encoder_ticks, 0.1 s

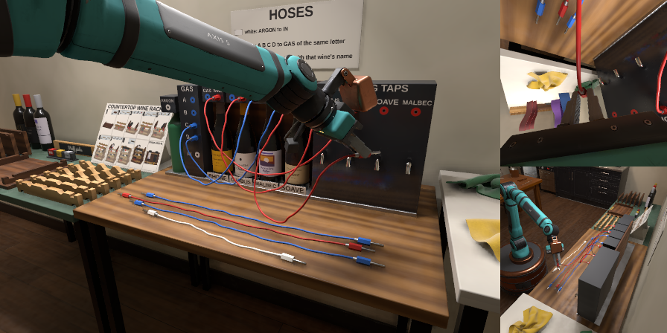R joints 20 5 100 -38 34 51, 783 -340 238, 53 -55 -64, 72 70 -1, 15. Camera 99 -403 427, 86 41 -32, 42 -91 -3
2272,2107,3190,1610,2430,2625,15

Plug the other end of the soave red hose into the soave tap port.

2313,2102,3144,1865,2385,2282,0
